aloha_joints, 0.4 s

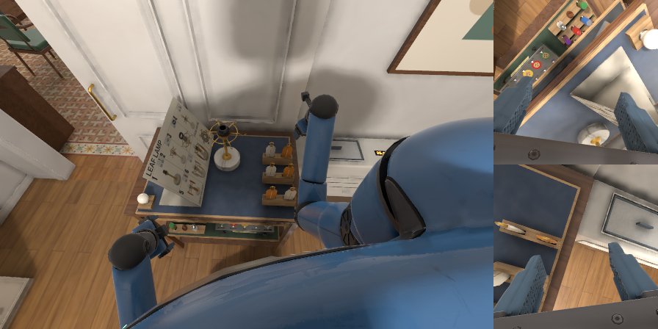R joints 30 16 117 0 -108 146, 501 -459 1156, 37 -21 -90, 3 -97 24, 72. L joints -11 -22 141 -1 -94 -68, 362 162 1077, 42 -7 -91, 90 20 39, 94. Torso joints 845. Base. Camera 93 -28 1757, 50 -22 -84, -40 -92 0
[-0.197, -0.386, 2.460, -0.011, -1.639, -1.188, 1.00, 0.522, 0.273, 2.043, -0.001, -1.876, 2.543, 0.77, 0.845, 0.000, 0.000, 0.000]

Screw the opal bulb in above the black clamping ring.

[-0.189, -0.383, 2.456, -0.007, -1.640, -1.195, 1.00, 0.517, 0.276, 2.040, -0.005, -1.876, 2.546, 0.77, 0.845, 0.055, 0.099, -0.158]
